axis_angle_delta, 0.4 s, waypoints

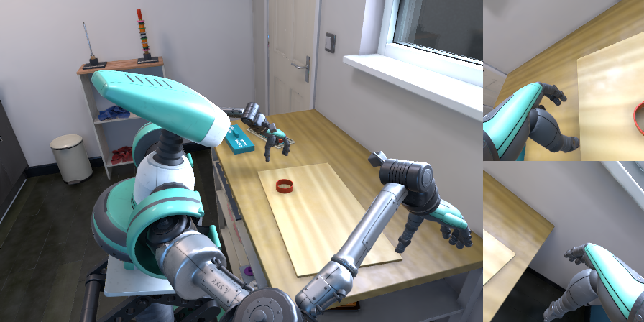R 591 -349 194, 0 0 -100, 100 -1 0, 96, tips 15 -12 123, 21 106 124, 4 106 125, -13 107 122, -28 104 102. L 504 310 73, 0 -1 -100, -95 -32 0, 71, tips 15 -4 125, 24 -90 126, 6 -90 126, -10 -40 66, -21 -39 60. Base. Camera 115 -746 696, 20 84 -50, 97 -25 -5

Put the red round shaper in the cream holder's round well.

right position: 0.0 0.0 -0.1
left position: -1.9 -13.8 -1.0; rotation: -0.03 0.04 -1.00 3.9; gripper: 7.1; thumb: 0.0 0.0 0.0; index: 0.0 0.0 0.0; middle: 0.0 0.0 0.0; ring: 0.0 0.0 0.0; little: 0.0 0.0 0.0
base: 0.0 0.0 0.0
